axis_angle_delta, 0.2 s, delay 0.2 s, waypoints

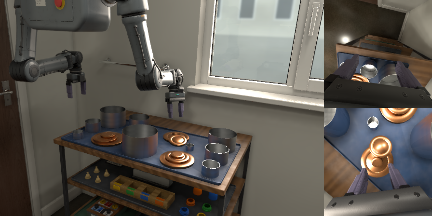R 431 -282 130, -20 -19 -96, -82 57 6, 53. L 306 289 189, 0 0 -100, 100 0 0, 94. Base. Camera -792 -811 576, 85 43 -29, 46 -89 3

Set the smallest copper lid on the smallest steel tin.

right position: -0.4 -0.8 -3.3; rotation: -0.35 0.20 -0.91 22.3; gripper: 5.4
left position: 0.4 -1.3 0.0; rotation: -0.14 0.03 0.99 0.2
base: -0.1 0.0 0.0
